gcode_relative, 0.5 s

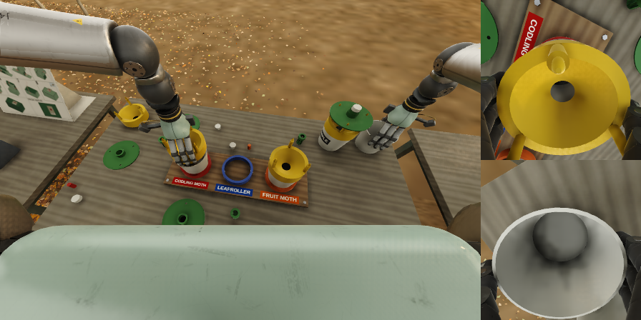R 559 -599 85, 0 0 -100, -86 51 0, 126, tips 0 -80 143, 23 64 147, 0 69 146, -23 64 147. L 444 185 169, 3 1 -100, 98 17 3, 126, tips 0 78 143, 23 -64 146, 0 -67 146, -23 -63 146. Base. Head 0 60. Camera 122 -2 627, 50 0 -87, 0 -100 0

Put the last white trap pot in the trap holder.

T1 G91 G1 X-0.2 Y0.8 Z0.6 A0.0 B0.0 C0.0 S111.1
T1 M100 (thumb) 0.0 9.1 3.7
T1 M100 (index) 0.0 -8.1 1.0
T1 M100 (middle) 0.0 -4.9 0.8
T1 M100 (ring) 0.0 -6.5 1.1
T2 G91 G1 X0.1 Y-0.3 Z-5.8 A-0.1 B-0.4 C0.1 S112.3
